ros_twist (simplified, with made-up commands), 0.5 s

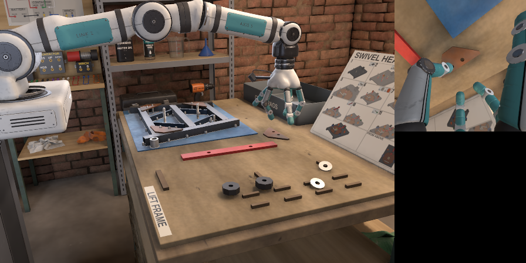R 810 -26 79, -2 0 -100, 100 1 -2, 53, tips 0 -35 147, 113 -37 129, 20 28 147, -20 28 147, -108 -35 133. Base. Camera 256 -935 394, 27 91 -33, 95 -30 -4

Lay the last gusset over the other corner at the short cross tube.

twist: {linear: {x: -0.001, y: 0.003, z: -0.032}, angular: {x: 0.00, y: 0.01, z: 0.00}}
gripper: {position: 0.095}
thumb: {thumb_x: 0.000, thumb_y: -0.036, thumb_z: 0.000}
index: {index_x: 0.000, index_y: 0.000, index_z: 0.000}
middle: {middle_x: 0.020, middle_y: 0.029, middle_z: 0.000}
ring: {ring_x: -0.020, ring_y: 0.028, ring_z: 0.000}
little: {little_x: 0.000, little_y: 0.000, little_z: 0.000}
cmd_vel: {linear: {x: 0.000, y: 0.000}, angular: {z: 0.000}}
